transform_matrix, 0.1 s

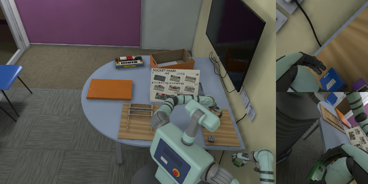R 382 -223 131, 0 0 -100, -17 99 0, 38, tips 11 15 104, 19 65 105, 5 65 105. L 669 133 52, 0 0 -100, -81 58 0, 48, tips 13 -9 104, 20 -69 105, 5 -70 106. Base. Camera -587 -365 1419, 47 56 -68, 77 -63 2
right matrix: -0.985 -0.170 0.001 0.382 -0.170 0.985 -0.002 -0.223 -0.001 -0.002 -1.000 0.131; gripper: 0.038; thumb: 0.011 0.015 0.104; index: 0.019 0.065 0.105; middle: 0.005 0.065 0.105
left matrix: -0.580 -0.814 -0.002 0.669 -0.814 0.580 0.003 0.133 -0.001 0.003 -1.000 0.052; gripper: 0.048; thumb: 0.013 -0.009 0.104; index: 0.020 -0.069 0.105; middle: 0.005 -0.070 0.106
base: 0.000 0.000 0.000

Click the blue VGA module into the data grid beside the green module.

right matrix: -0.985 -0.170 0.002 0.382 -0.170 0.985 -0.002 -0.223 -0.001 -0.002 -1.000 0.131; gripper: 0.023; thumb: 0.015 0.052 0.090; index: 0.018 0.045 0.100; middle: 0.004 0.046 0.099
left matrix: -0.581 -0.814 -0.001 0.669 -0.814 0.581 0.003 0.133 -0.002 0.003 -1.000 0.041; gripper: 0.047; index: 0.020 -0.070 0.105
